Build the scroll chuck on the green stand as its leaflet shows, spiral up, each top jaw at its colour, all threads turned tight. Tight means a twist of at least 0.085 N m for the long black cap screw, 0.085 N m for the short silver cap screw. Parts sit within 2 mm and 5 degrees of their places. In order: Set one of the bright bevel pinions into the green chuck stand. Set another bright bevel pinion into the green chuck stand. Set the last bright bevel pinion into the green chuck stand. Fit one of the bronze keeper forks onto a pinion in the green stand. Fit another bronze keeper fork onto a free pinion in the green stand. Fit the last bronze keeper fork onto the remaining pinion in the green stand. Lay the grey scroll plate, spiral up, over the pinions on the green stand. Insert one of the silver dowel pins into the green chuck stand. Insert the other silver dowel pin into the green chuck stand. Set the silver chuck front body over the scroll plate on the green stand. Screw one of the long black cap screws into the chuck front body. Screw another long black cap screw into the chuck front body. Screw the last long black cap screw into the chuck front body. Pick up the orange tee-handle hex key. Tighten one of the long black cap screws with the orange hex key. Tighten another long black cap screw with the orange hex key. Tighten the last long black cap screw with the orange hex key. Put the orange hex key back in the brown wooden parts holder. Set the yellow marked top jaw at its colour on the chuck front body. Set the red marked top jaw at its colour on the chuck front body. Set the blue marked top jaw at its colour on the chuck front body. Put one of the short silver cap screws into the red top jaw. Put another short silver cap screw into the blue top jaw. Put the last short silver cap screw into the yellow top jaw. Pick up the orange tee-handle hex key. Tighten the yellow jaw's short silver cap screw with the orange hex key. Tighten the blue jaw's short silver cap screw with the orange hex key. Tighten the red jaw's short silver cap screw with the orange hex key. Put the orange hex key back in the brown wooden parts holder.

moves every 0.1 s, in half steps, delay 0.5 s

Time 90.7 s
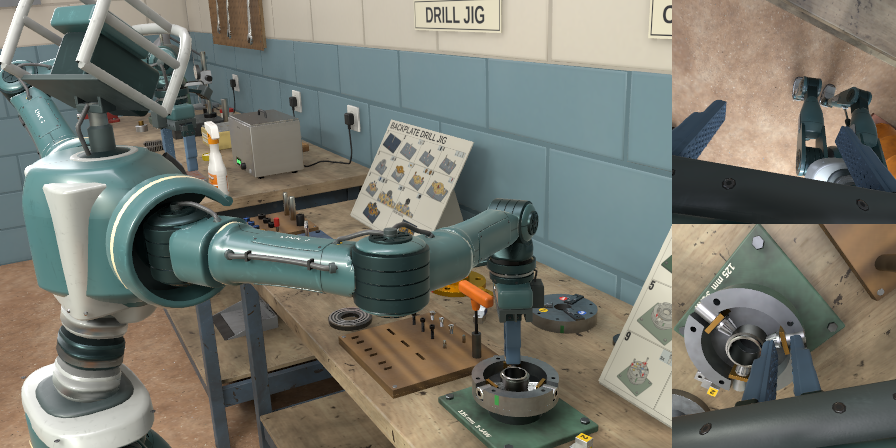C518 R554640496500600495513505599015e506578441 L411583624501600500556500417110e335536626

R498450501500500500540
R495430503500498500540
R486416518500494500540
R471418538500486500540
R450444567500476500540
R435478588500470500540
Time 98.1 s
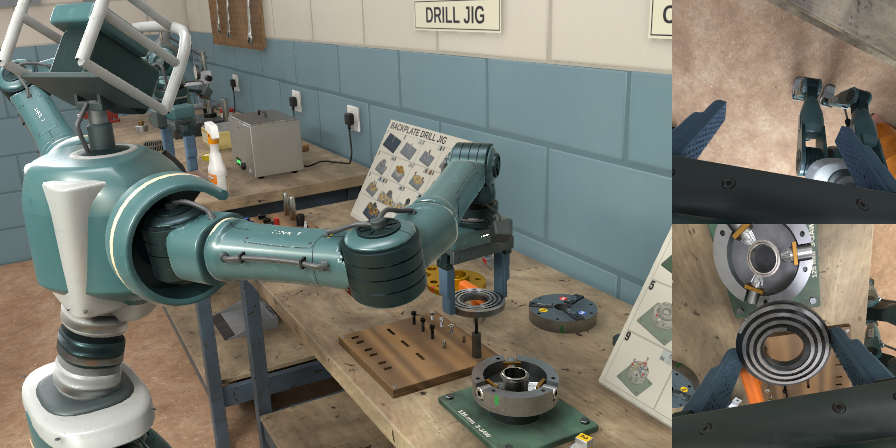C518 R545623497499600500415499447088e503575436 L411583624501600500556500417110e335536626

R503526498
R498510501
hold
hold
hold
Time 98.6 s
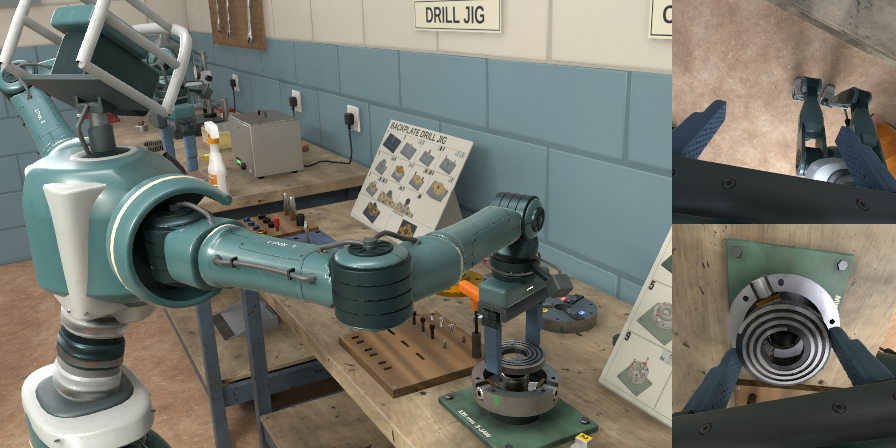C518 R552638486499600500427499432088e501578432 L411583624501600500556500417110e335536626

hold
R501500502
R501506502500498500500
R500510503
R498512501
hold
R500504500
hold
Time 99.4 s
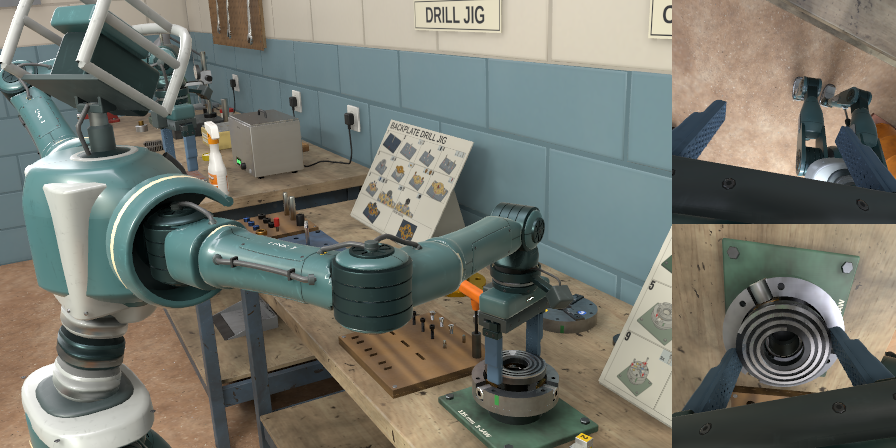C518 R552640486499600500426499432088e501579433 L411583624501600500556500417110e335536626

hold
R500502500500500500512
hold
hold
hold
hold
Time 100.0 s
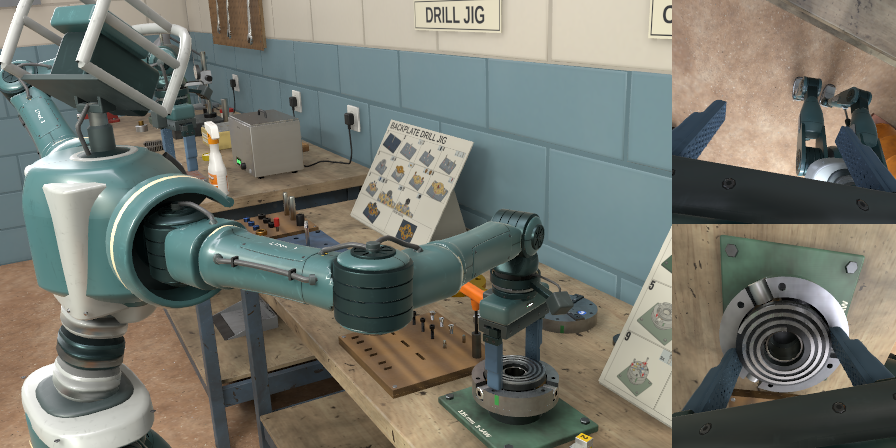C518 R552642486499600500427499432088e501579433 L411583624501600500556500417110e335536626

hold
hold
R500486500
R500474500
R500478500
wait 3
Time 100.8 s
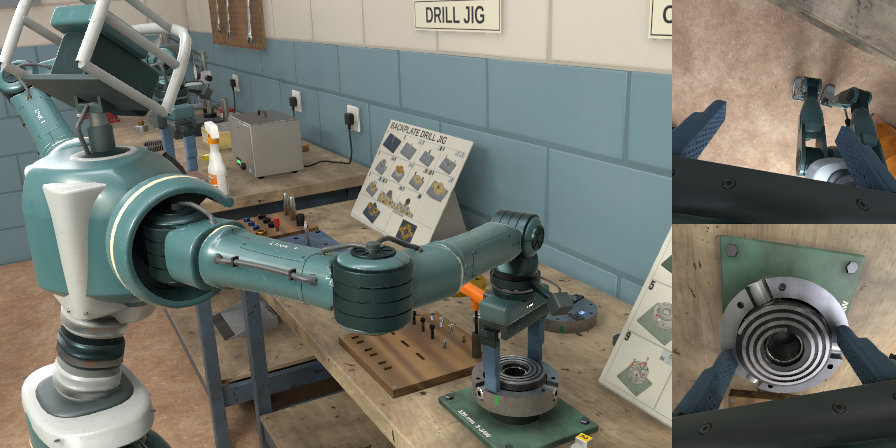C518 R552642486499600500427499432100e501579433 L411583624501600500556500417110e335536626

hold
hold
hold
R499500498
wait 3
R500490500500502500460
R500476503502508499460
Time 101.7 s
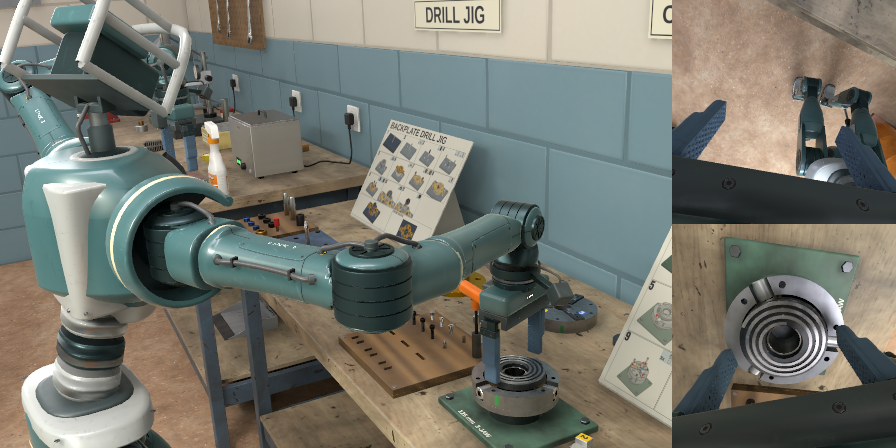C518 R552638486499600500427499432100e501579432 L411583624501600500556500417110e335536626

R496462518504528502460
R493456535505550504460
R490454551509574506460
R488456562512592504460e513488518
R489456567514602502460e510486515
R489458567513604501463e509482516
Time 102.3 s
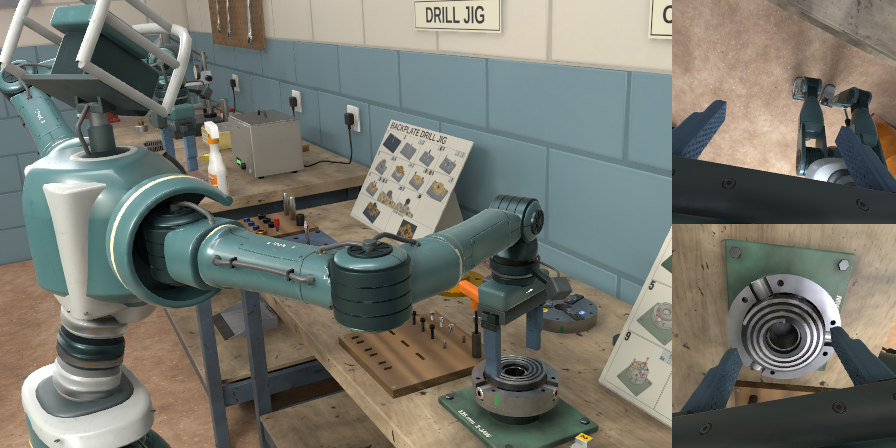C518 R552634487499600501421500438080e501578432 L411583624501600500556500417110e335536626

R490466566513604498500e510490515
R492474565514604495500e511492519
R492486565513604494500
R492496562511604492500
R492496562510604490500
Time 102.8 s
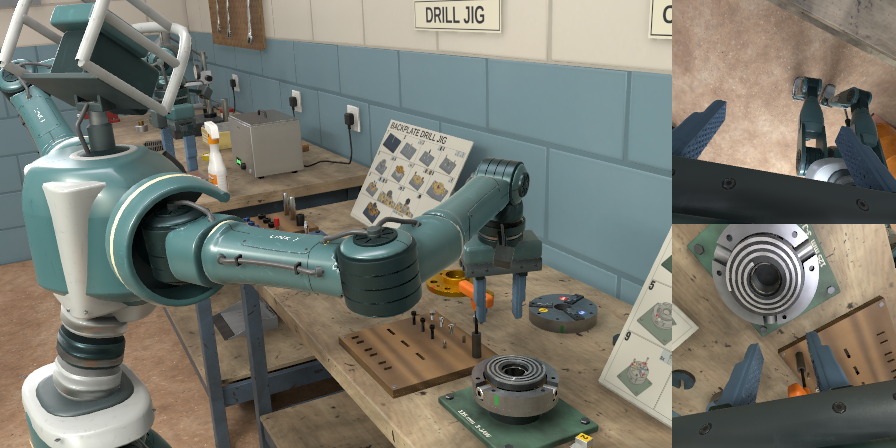C518 R549623503502599511401500513035e504575437 L411583624501600500556500417110e335536626

R493500559507604490500
R492500557505604489500
R492500557502604489500
R490498556501606487500e530484601
R487500554498606487500e524480613
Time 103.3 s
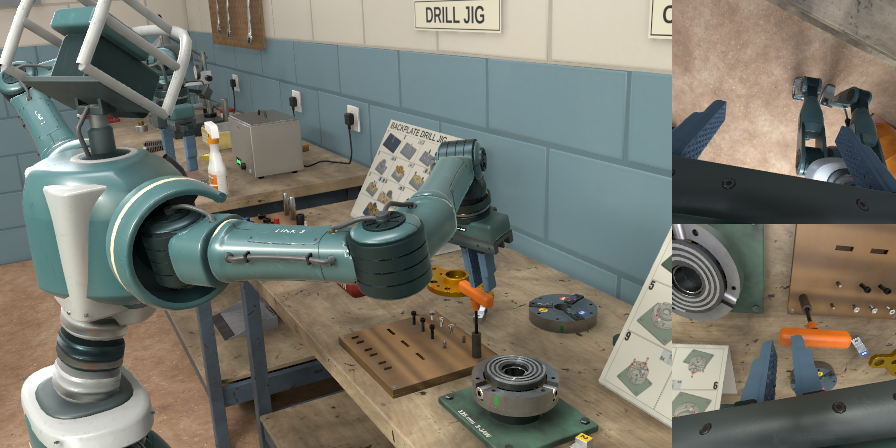C518 R547619519520597511451501587016e508573444 L411583624501600500556500417110e335536626

R484504553495604489500e516484619
R483516552493598490500e504472620
R491554536495566493500e500486586
R499594516498532497500e501518539
R500614500
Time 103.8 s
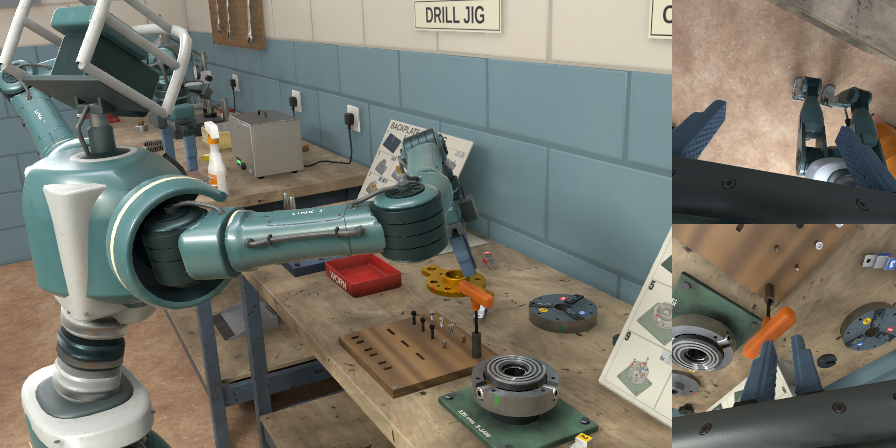C518 R545619534531594486541501591016e515569468 L411583624501600500556500417110e335536626

R500604500
R501584502
R501564502
R503542498
R504526495502500499500
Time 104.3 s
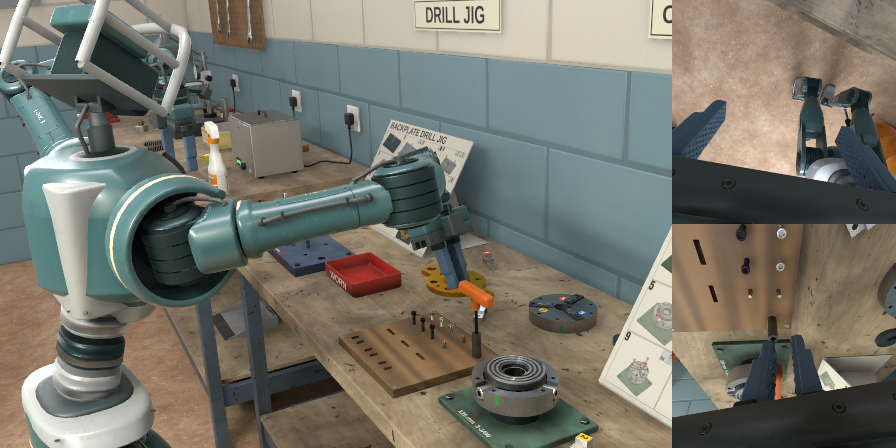C518 R542635541523592467579501561016e516571486 L411583624501600500556500417110e335536626

R504512495
hold
hold
hold
hold
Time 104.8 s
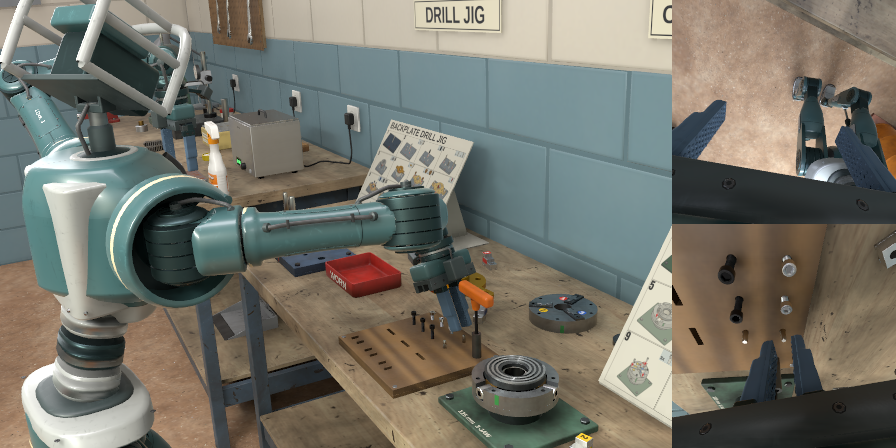C518 R543651541524592468579501561016e517578488 L411583624501600500556500417110e335536626

R500506500
R499512498499500498500
R499514498
R500512500
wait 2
R500500500
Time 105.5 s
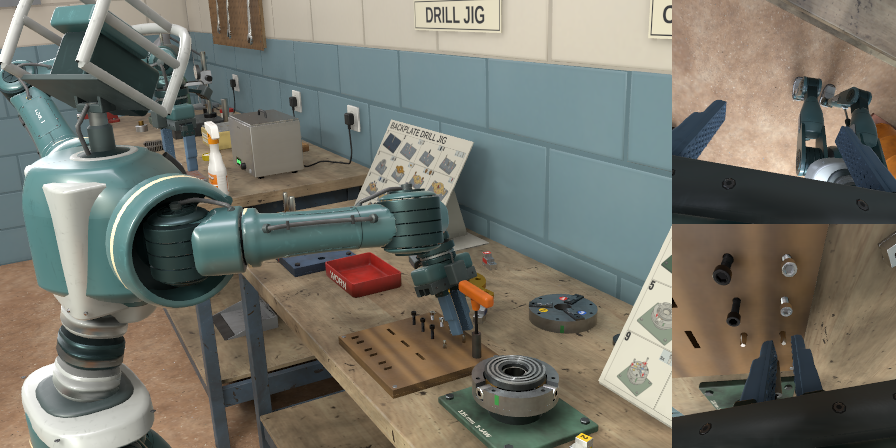C518 R543652540524592468579500561016e517579487 L411583624501600500556500417110e335536626

hold
R500500500500500500484
hold
hold
hold
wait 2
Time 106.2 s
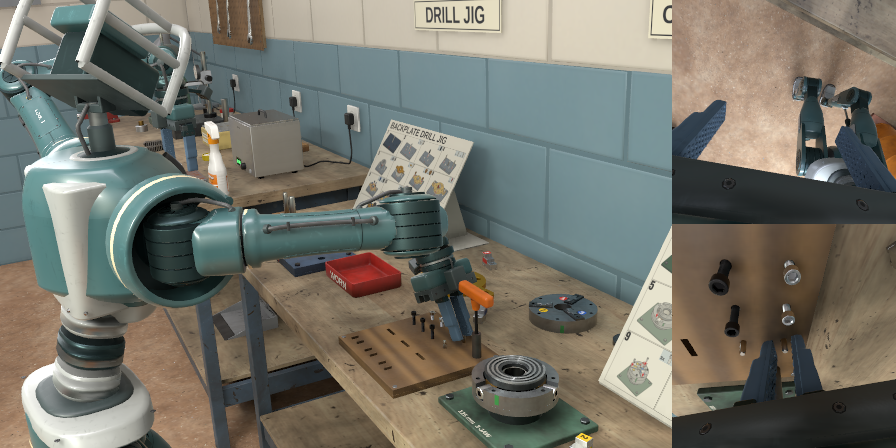C518 R543654540525591468579500561016e517580488 L411583624501600500556500417110e335536626

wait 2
R500490500
R500476500
R497452502
R493430505
R495406503
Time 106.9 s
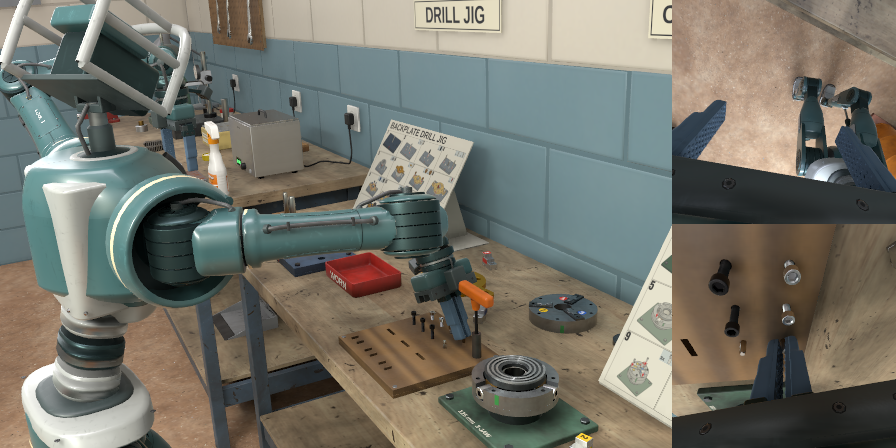C518 R543654540525591468579500561005e517580488 L411583624501600500556500417110e335536626

R498390501
R499382498500498500500e494440492
R497386490500494500500
R498414455500480500500
R495450417500462500500
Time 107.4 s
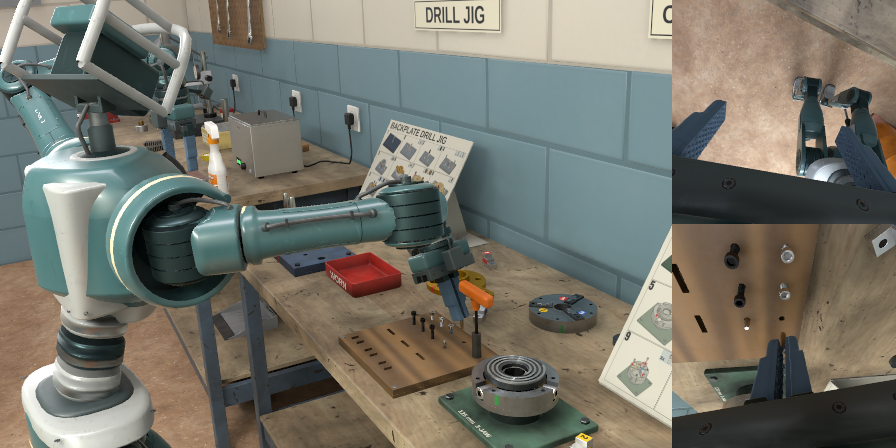C518 R542640541525591468579500561005e517574486 L411583624501600500556500417110e335536626

R495486393498450501500
R495508386498446501500
R495526389498446501500
R493536390498448501500
R491544391498448501500
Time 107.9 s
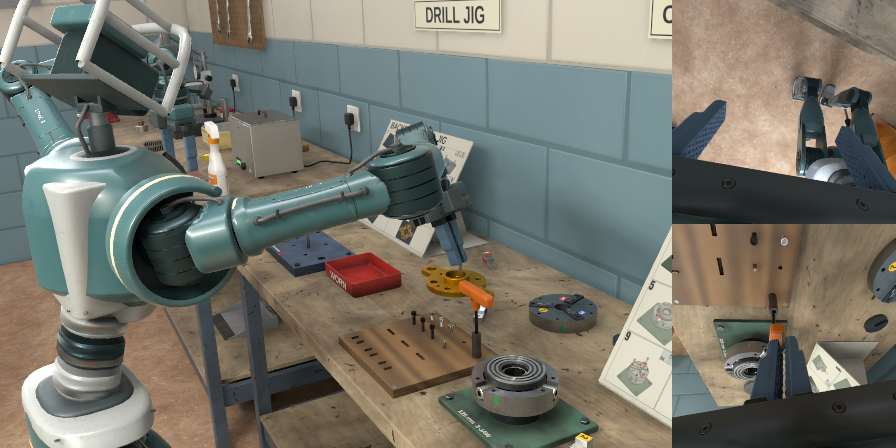C518 R542615533529592472569499572005e515562473 L411583624501600500556500417110e335536626

R492546395498450501500
R492544405499454498500
R493542417499460498500
R496544442498472501500
R499546467498484501500
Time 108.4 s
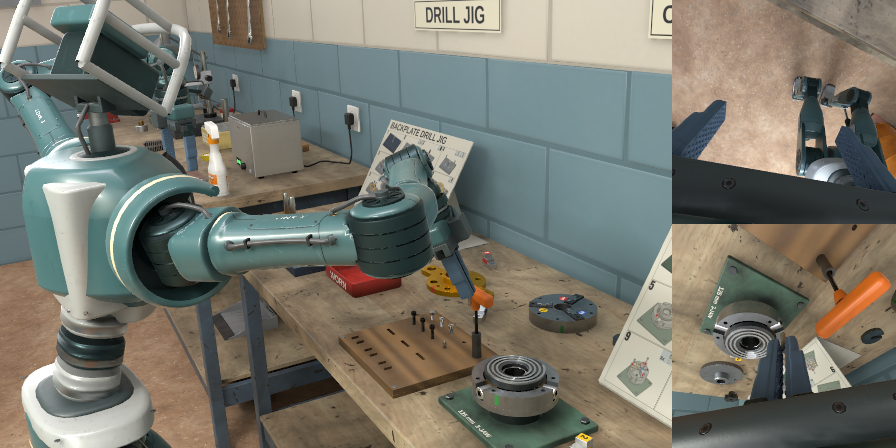C518 R540622504538592489528500596005e503570437 L411583624501600500556500417110e335536626

R499538488
R500524497500498500500
R500512500
hold
hold
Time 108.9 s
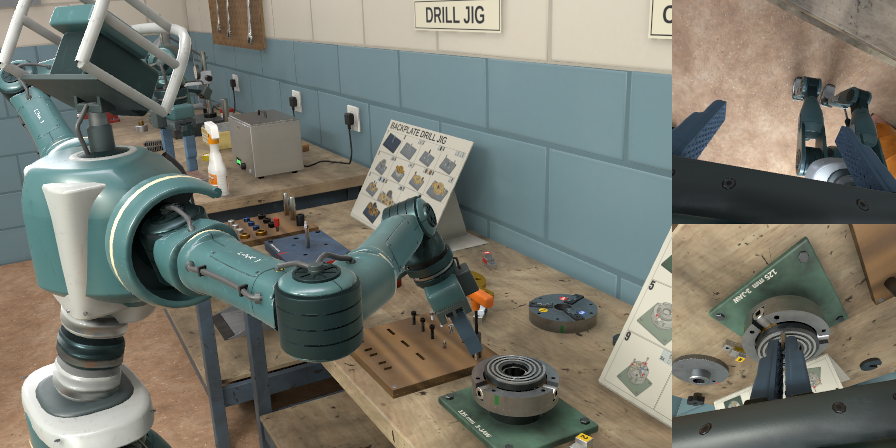C518 R538633485540592500498501600005e485579417 L411583624501600500556500417110e335536626

hold
R501502502
R502506503498500501500
R501512502
R500512500
R500508500
hold
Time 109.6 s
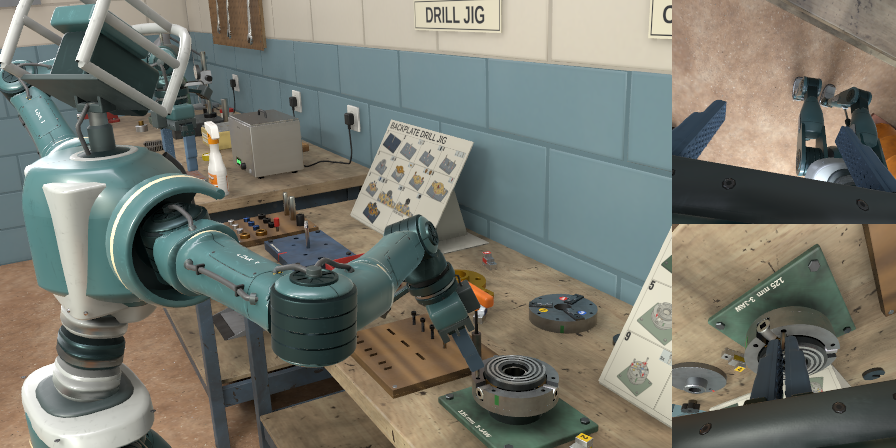C518 R538636485540592500497501600005e485579417 L411583624501600500556500417110e335536626

hold
hold
R500504500
R500506500
R500508500
